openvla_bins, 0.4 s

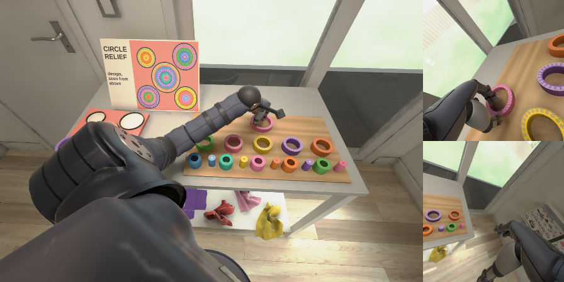R 405 49 294, 0 62 79, 75 -52 40, 96, tips 15 -12 123, 21 106 124, 4 106 125, -13 107 122, -28 104 102. L 194 -83 758, 4 57 82, -61 67 -43, 26, tips 15 -26 124, 24 -67 126, 7 -67 125, -10 -40 66, -21 -39 60. Base. Head 49 52. Camera 610, 0 -62 -79

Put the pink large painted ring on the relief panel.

128 128 128 128 128 128 255 128 128 128 128 128 128 128 128 128 128 128 128 128 128 128 128 137 140 128 128 128 71 128 128 128 128 128 128 128 128 128 128 128 128 128 128 128 128 128 128 128 128
